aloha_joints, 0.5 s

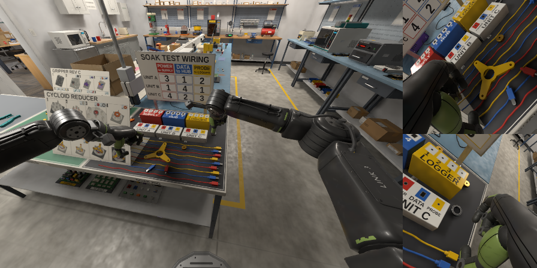R joints 89 19 -86 83 53 -85 76, 597 -56 994, -2 -1 -100, 98 -20 -1, 25, tips 16 19 108, 16 75 108, 6 43 73, -10 40 65, -21 39 59. L joints 88 73 -85 116 79 -57 18, 468 275 993, 0 0 -100, -89 46 0, 25, tips 16 -19 106, 16 -75 108, 6 -44 74, -10 -40 66, -22 -39 59. Torso joints 422. Base. Head 0 41. Camera 107 2 1399, 75 0 -66, 0 -100 0
[1.528, 1.281, -1.489, 2.022, 1.385, -0.987, 0.318, 0.26, 0.016, -0.019, 0.106, 0.016, -0.075, 0.108, 0.006, -0.044, 0.074, -0.010, -0.040, 0.066, -0.022, -0.039, 0.059, 1.549, 0.336, -1.500, 1.453, 0.929, -1.475, 1.321, 0.26, 0.016, 0.019, 0.108, 0.016, 0.075, 0.108, 0.006, 0.043, 0.073, -0.010, 0.040, 0.065, -0.021, 0.039, 0.059, 0.422, 0.000, 0.000, 0.000, 0.001, 0.721]

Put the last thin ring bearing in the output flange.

[1.494, 1.168, -1.500, 2.074, 1.049, -1.138, 0.893, 0.28, 0.016, -0.018, 0.106, 0.017, -0.076, 0.108, 0.006, -0.044, 0.075, -0.010, -0.040, 0.067, -0.022, -0.039, 0.060, 1.434, 0.207, -1.511, 1.026, 0.859, -1.238, 1.168, 0.29, 0.016, 0.017, 0.107, 0.015, 0.077, 0.107, 0.006, 0.043, 0.074, -0.010, 0.040, 0.066, -0.021, 0.039, 0.060, 0.422, 0.000, 0.000, 0.000, 0.003, 0.720]
